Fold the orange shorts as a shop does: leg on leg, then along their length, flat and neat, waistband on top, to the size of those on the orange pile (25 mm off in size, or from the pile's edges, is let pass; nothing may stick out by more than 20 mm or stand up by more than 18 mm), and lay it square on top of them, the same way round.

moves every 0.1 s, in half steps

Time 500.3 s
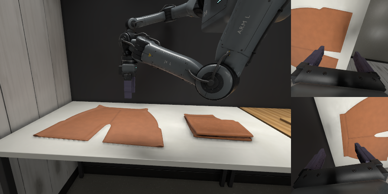C515 R474520520500600500495500400094e541424534 L483540404500600500495500400094e549514349

hold
R498504496500492500500 L498502496
R495510490500478500496 L495506490500500500496
R495516484500470500500 L495510484
R495520480500466500493 L493512480500500500497
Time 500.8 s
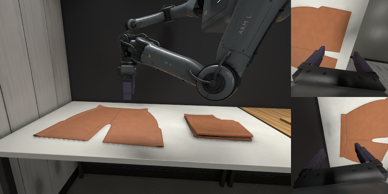C515 R473522517500600500512500401094e539425534 L482541401500600500495500400087e550514348

R493522478500466500500 L491514478
R491524474500468500490 L491516476500500500496
R492526472500468500500 L491516474
R490528470500468500497 L490518472500500500497
R490532470500468500500e477518489 L488520471
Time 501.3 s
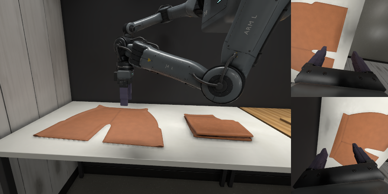C515 R471530510500600500542500409080e534426531 L480546394500600500495500400080e551515345

R488532469500468500496e475520487 L486520469500500500496
R488534467500468500500e473510487 L486520467
R488534465500468500495 L486522467500500500495
R488536463500468500500 L488524465
R488538463500468502496 L488524463500500500496
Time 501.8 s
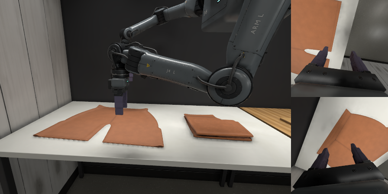C515 R468539500500600500568500427067e525430526 L476552385501600500494500400067e553515342

R488538465500468502500 L486522463
R486538463500468500496 L484524465500500502496
R486538463498468500500 L484524465500510502500
R488538463500468500495e475528477 L486524463500524500495
R488538463500468500500 L486524463500534500500
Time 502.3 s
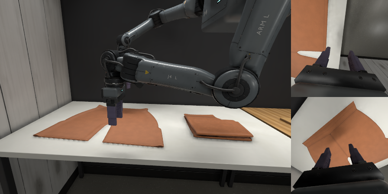C515 R464550490500600500587500451058e517436519 L472559375500600500482501402058e555516340

R488538463500468500496 L486522463498536500496
R488536463500468500500 L486522465498536500500
R488534465500468500496 L486522467500536500496
R488534465500468500500 L486522467500538500500
R488534467500468500497 L486522467500538500497
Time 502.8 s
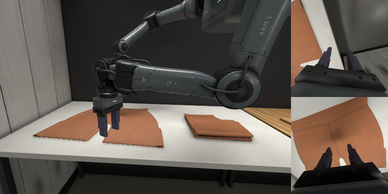C515 R461560480501600500598499480047e509442511 L469565365500600500449500414047e555516340

R488534469500468500500 L486520469500536500500
R488530469500468502497 L488518471500536500497
R490528472500468502500 L490518472500536500500
R491526474500468500500 L491518474500536500500
R493524474500468500500 L491514476500536502500
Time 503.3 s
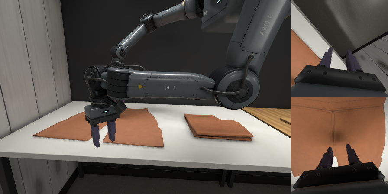C515 R459568472500600500599500512044e504446502 L466570357500600500422500437044e553516339

R493522476500468500496e495524482 L491512478500536502496
R495520482500468500500e497524486 L493512480500536500500
R495518484500468500500 L493510484500536500500
R493510488500476500500 L495506490500526500500
hold
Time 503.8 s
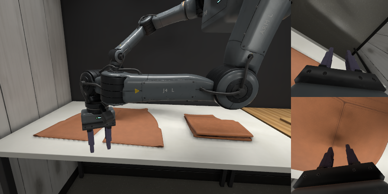C515 R457573467500600500593500537040e501451497 L464573353500600500407500462040e551516338

R500500502500498500500 L500502500500502500500
hold
R500500500
B503501498
B510502493
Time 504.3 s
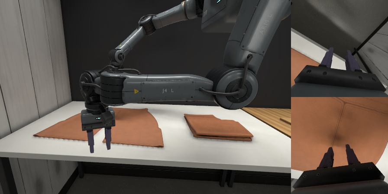C515 R457573467500600500593500537040e501451497 L463573353500600500407500463040e551516338

B520504486
B531506479
L496498500 B540508472
B548510467
B554511463
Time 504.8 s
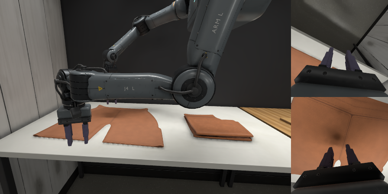C515 R444573477500600500596500527040e492451501 L439573363500600500404500472040e528516338

B559511459
B563511456
B565511455
B565512455
B564512456
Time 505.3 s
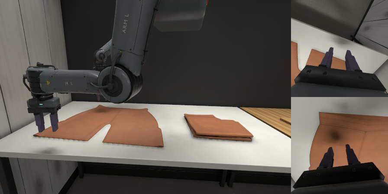C515 R424573496500600500599500511040e476451511 L400573384500600500401500489040e484516345

B561511457
B556510461
B550509465
B543508470
B534507476
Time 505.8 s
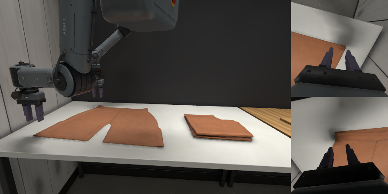C515 R410572514500600500600500497040e464451522 L371573407500600500400500503040e447516357

B525505483
B515503490
hold
hold
R504504498 L504504498 B500500500
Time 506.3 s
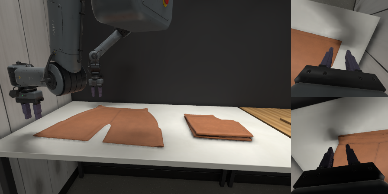C515 R409573517500600500600500494040e461451525 L367573411500600500400500505040e439516360

R502512500 L502510502
R502520502500502500500 L500520504500502500500
R508530498500504500500 L506532502500504500500
R508538498500504500500 L510538501500504500500
R506540500500504500500 L508538504500504500500
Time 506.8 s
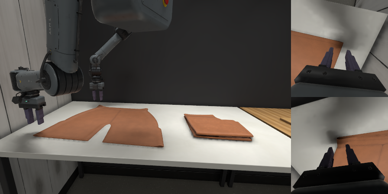C515 R410580518501600500600499492040e461455524 L368581412500600500400500508040e437516358

R508540500500504500500 L506540506500504500500
R508540498500504502500 L508540506500504500500
R508538498 L508538504500504500500
R506534500500502500500 L506532504
R504528500500502500500 L504526504502502500500
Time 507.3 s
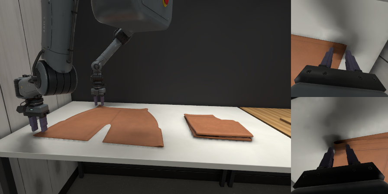C515 R412591517500600500599500489040e460463520 L370591413500600500401500511040e434515356

R502522500 L502520500
R502518500 L502518500500502500500
R500512500 L500514500
R500508500e508514498 L500508500
R500506500e506512498 L500506500
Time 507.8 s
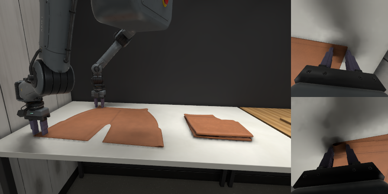C515 R412594517500600500599500489040e461467518 L370594413500600500401500512040e432515355

R502508500 L502506500
L500504500
R502506500
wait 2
L502506500
R502508500500502500493 L502508500500500500493
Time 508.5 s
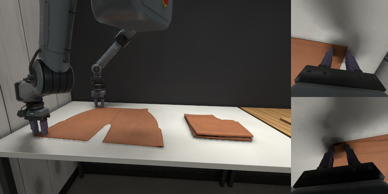C515 R412594517501600500599499488040e461468518 L370595413501600500401501512040e432515355

hold
R504508500502500502500 L504506500
R506508500502500502490 L506506500500500502493
R506508500500500502490 L506508498500500502491
R504508500500500502496 L506508498
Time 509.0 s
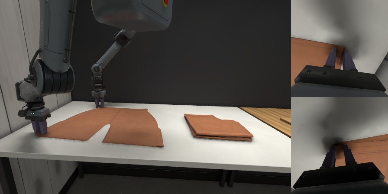C515 R413594517501600500599499488027e461468518 L371595413501600500401501512025e432515355

R504508498500500502490 L506508498500498500497
R504508498500500502495
R504508500500500502490 L508508496500500500497
R506508498500500502490
R506508498502500502493 L508508496500500500495
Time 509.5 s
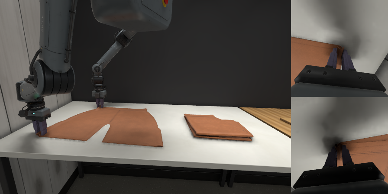C515 R413594517500600500599500488021e462468519 L371595413501600500401501512015e433515355

R508508498500500500504 L510508495
R510510497500500500490 L508508496500500500496
R506510500 L510508495
R508510500500500500493 L510508495500500500494
R510510497 L510508495500500500494
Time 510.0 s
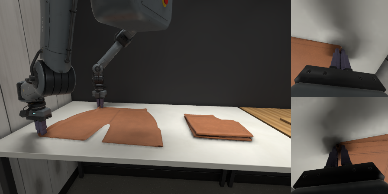C515 R414594517500600500599500488013e462468519 L372595413500600500401500511006e434516354

R512510497500500500493 L510508495
L510508495
hold
hold
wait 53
Le482496493
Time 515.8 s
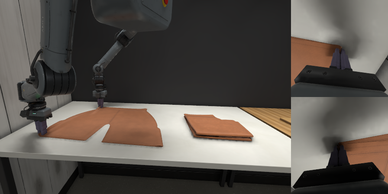C515 R414594517500600499599500488007e463467520 L373595413500600500401500511006e434516354

Le467494488
Le465492488
Le463490490
Le459488488
Le459488488
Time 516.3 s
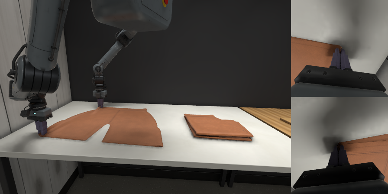C515 R414594517500600499599500488007e463467520 L373595413500600500401500511006e425513351

Le457484490
Le455482491
Le453480491
Le453478491
Le454476493
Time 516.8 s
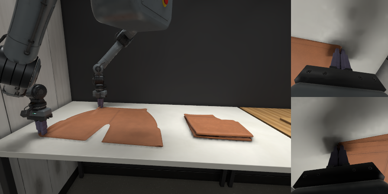C515 R414594517500600499599500488007e463467520 L373595413500600500401500511006e413508348

Le454474493
Le454474495
Le456472498
Le458470500
Le460468502
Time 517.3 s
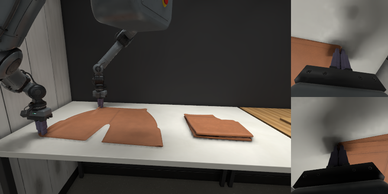C515 R414594517500600499599500488007e463467520 L372595413500600500401500511006e401501347

Le460468504
Le462468506
Le464468508
Le467468510
Le467466514
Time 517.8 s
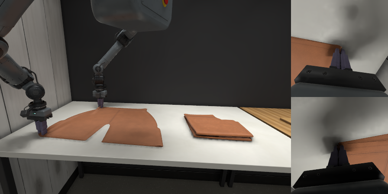C515 R414594517500600499599500488007e463467520 L372595413500600500401500511006e390492349

Le469466516
Le471466518
Le473466520
R506508500 L506506494e475466521
R506498498 L508492496e482474509
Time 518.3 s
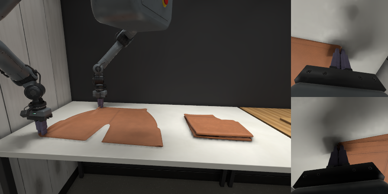C515 R415594517500600499599500488007e463467520 L373594413500600500401500511006e382482353

R506488498 L508474498e488482493
R506480498 L506462498e487482487
R506474500 L504454500
R508472502 L512450499
R512472499 L516448497
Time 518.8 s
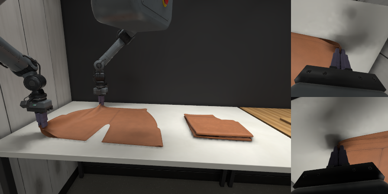C515 R417588516500600500599500488007e465463524 L376582413500600500401500511006e379476349

R512468499 L520446497
R514468499 L522442497e483470487
R518468499500500502500 L528440496e483468491
R520466497 L534440494e487474489
R524466497 L540442494500500502500
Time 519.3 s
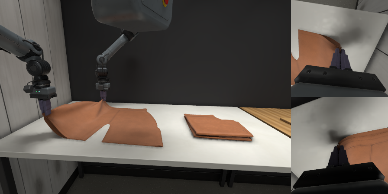C515 R422579516499600500599501488007e471456530 L383566412500600501401500512006e375469345

R524468497 L540440494e488472497
R524468497500498502500 L542440496e480454509
R524468499 L542442496498502502500e483458515
R528470498502500502500 L548444493e489472511
R530470496 L552448491500500502500e493480510
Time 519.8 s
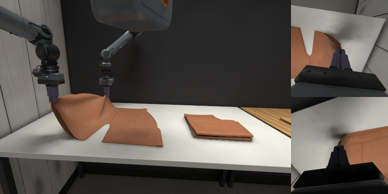C515 R429570515497600501599503488007e480450536 L396550410497600501401497512006e371460346

R530472496500500502500 L552450491e493478518
R530474496 L554454493500500502500e490464533
R532478496500500502500 L556458495e489450545
R532480496 L558464493498500502500e489444557
R532484496500500502500 L556468491498500502500e496446562
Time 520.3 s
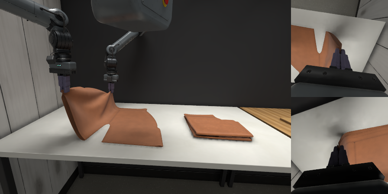C515 R437563514495600501599505488007e490445540 L411538409495600501401495512006e368449355

R532486496500500504500 L556472493500500502500e500446564
R530488496 L554478493500500502500e506452568
R528488496500500502500 L550482493500500502500e512458567
R524490497500500502500 L546484493500500502500e516464565
R522494497500500502500 L542486494e522464563
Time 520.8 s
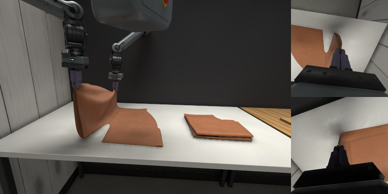C515 R445560513492600501599508488007e499443542 L425532407492600501401492512006e370437374

R520496497500500502500 L536490494e520462563
R516496499e528506500 L530494496500500502500e525466553
R508498502 L516496497e514482531
L506500500e505496510
R498500500
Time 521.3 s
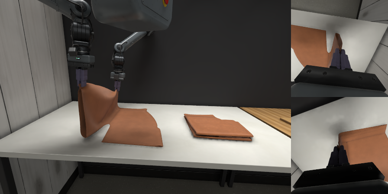C515 R448560513492600501599508488007e504444542 L430531406491600501401491512006e374430385

hold
hold
hold
hold
hold
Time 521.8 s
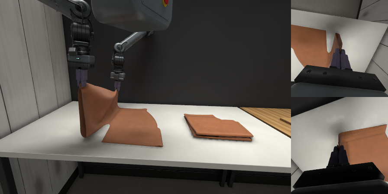C515 R448560513492600501599508488007e504444542 L430531406492600501401492512006e374430385

hold
hold
hold
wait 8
L498500500
B499500500
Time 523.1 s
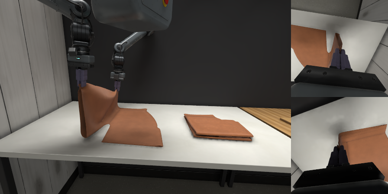C515 R448560513492600501599508488007e504444542 L430531406492600501401492512006e374430384

R498500502 L496498500
R496500502 L496498502 B498499501
R494500502 L494500502 B497499501
R496500504 L494500502 B496499501
R494500502500502500500 L492500502 B496499501
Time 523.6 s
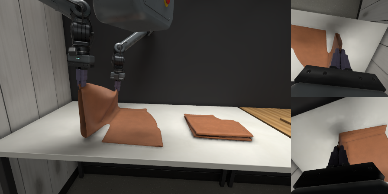C515 R448560513492600501599508488007e505444542 L430531406492600501401492511006e375430382

R492498502 L488500505500502500500 B495499501
R490498505 L488500505 B494498502
R490500505 L488500503 B494498502
R490500507 L486500505 B493498502
R488500507 L482498505 B492498502
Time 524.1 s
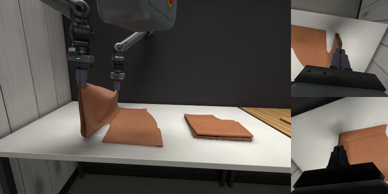C515 R448559513492600501599508488007e505444541 L430531406492600501401492512006e377429378

R488500505502502500500 L484500505 B492498502
R486500505 L484500507500502500500 B492498502
R482500507 L480498507 B491497503
R484500509 L480498507 B490497503
R486500507500502500500 L480500509 B489497503
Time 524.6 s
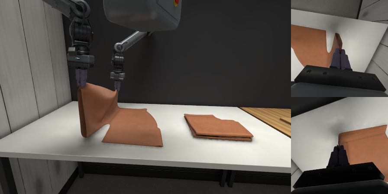C515 R448560513492600501599508488007e506445540 L430531406492600501401492512006e381428371

R484500507 L478500509500502500500 B489497503
R482500509 L476500507 B489497503
R480498509500502502500 L476500509 B488497503
R480500509 L476500509500502500500 B488497504
R482500509500502500500 L474500509 B487496504
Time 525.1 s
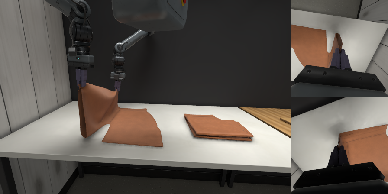C515 R448560513491600501599509488007e507445538 L430531406492600501401492512006e386427364

R476498509 L472500510500502502500e500490494 B487496504
R479498511 L474500509 B486496503
R478500509500502500500 L472498510500502500500 B486496504
R478500509 L470498510 B485496504
R476500509500502500500e478494495 L469500512500502500500 B485496504
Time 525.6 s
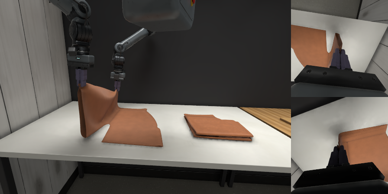C515 R448559513491600501599509488007e509446535 L430531406492600501401492512006e394425357

R477500511e480496495 L471500512 B485496504
R477500511502502500500e482500495 L471500512500502500500 B485496504
R476500509 L469500512 B485496504
R477500511500502500500 L469500512500502500500 B484496505
R475498511 L467498514 B484495505
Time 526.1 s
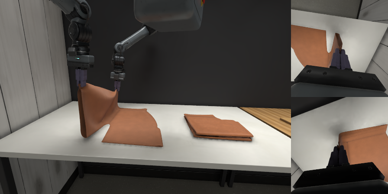C515 R448559513491600501599509488007e510445532 L430531406492600501401492512006e403425351

R477500511500502500500 L469500512500502502500 B484495505
R475500513 L469500512 B484496504
R473500512500502500500 L467500512500502500500 B483496504
R474500509 L467498512e500492498 B483495505
R475500511500502500500 L469500512500502500500e500492500 B483495505
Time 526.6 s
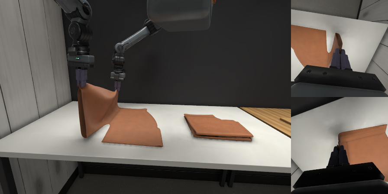C515 R448560513491600501599509488007e512446528 L430531406492600501401492512006e413424347

R473500514 L467500514e500498502 B484495504
R473500512500502500500 L467500512500502500500e500498502 B484496504
R475498511 L467498512500502500500 B483496505
R475498511502502500500 L467498512 B483495505
R477500511502504500500 L469500512500502500500 B484495505
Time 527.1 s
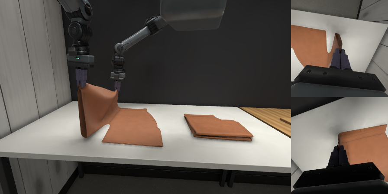C515 R448560513492600501599508488007e513447523 L430531406492600501401492512006e424424344

R475500513 L469500514 B484495504
R473500512 L467498512500502502500 B484496504
R477500511500502500500 L469500512 B484496505
R477498511 L469500512500502500500 B484496505
R474498509 L469500512500502500500 B484495504
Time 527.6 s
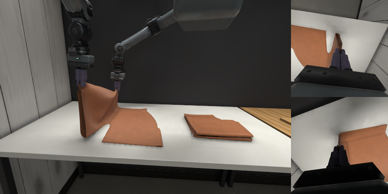C515 R448559513492600501599509488007e515448518 L430531406492600501401492512006e434424343

R477500511500502500500 L471500512500502500500 B485495504
R477500511 L471500512500502500500 B485496504
R476500509 L469498512 B485496504
R476500507500502500500 L472500510500502502500e503494514 B485496504
R479500511 L475500511 B486496504
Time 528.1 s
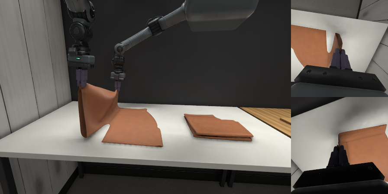C515 R448560513492600501599508488007e516450512 L430532407491600501401491512006e444424343

R479498511502502502500 L472498510500502500500 B487497504
R478498509 L470498510 B487497504
R480500507500502500500 L474500509 B487496504
R482500509 L476500509500502500500 B488496503
R481500511 L476498509 B488497503
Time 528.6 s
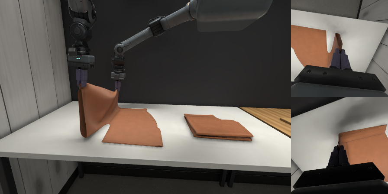C515 R448560513491600501599509488007e517451506 L430531407492600501401492512006e452425344

R480500509 L476498507 B488497503
R484500505500502500500 L478500507 B489497503
R486500509 L480502509500502500500 B490497503
R482498509 L480500507 B491497503
R484500507 L480498505 B491498503
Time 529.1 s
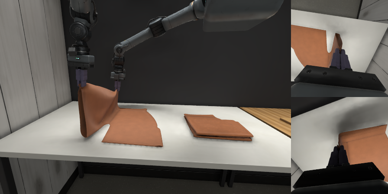C515 R448559513491600501599509488007e518453499 L430531407492600501401492512006e459426346

R486500505502502500500 L482500507 B491498502
R488500505 L484500505500502502500 B492498502
R490500507 L486500505 B493498502
R488500507 L486498505 B493498502
R488498505 L486498505 B494498502
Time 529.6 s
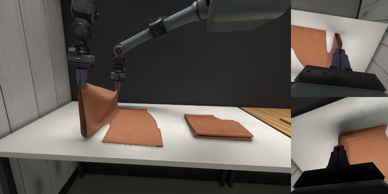C515 R448560513491600501599509488007e518456492 L430531406491600501401491512006e464427347

R492498502 L490500505 B495498502
R492500504500502500500 L490500505 B495499501
R494500504 L492500502 B495499501
R496502502 L492500500 B496499501
R494500502
